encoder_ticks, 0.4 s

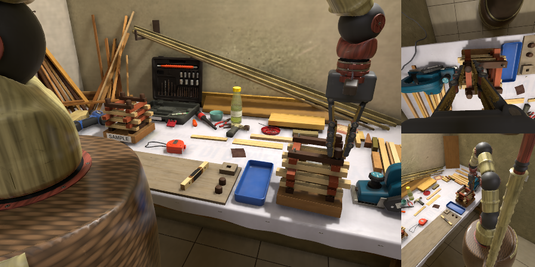R joints 64 30 30 78 -1 42 -43, 306 -580 190, 0 -1 -100, 36 93 -1, 20. Torso joints 415. Base. Camera -325 -288 503, 92 6 -40, 5 -100 -3
2781,2389,2386,2933,2042,2527,1556,20,415,0,0,2048

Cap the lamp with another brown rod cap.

2781,2393,2388,2931,2043,2523,1556,0,415,0,0,2048
